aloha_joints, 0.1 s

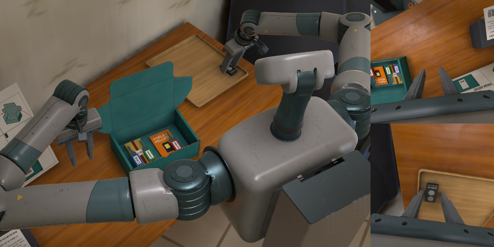R joints 78 49 -94 92 -107 64 -146, 692 -324 31, 25 6 -97, -22 98 1, 50. L joints 79 71 -74 131 90 -96 60, 441 362 183, 0 0 -100, 0 100 0, 40. Torso joints 696. Base. Camera -455 596 1420, 54 -35 -77, -49 -87 5
[1.375, 1.236, -1.297, 2.285, 1.575, -1.677, 1.044, 0.31, 1.359, 0.862, -1.644, 1.605, -1.864, 1.117, -2.545, 0.39, 0.696, 0.000, 0.000, 0.000]

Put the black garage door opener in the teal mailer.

[1.375, 1.236, -1.297, 2.285, 1.575, -1.677, 1.044, 0.31, 1.345, 0.859, -1.647, 1.597, -1.874, 1.102, -2.545, 0.39, 0.696, 0.000, 0.000, 0.000]
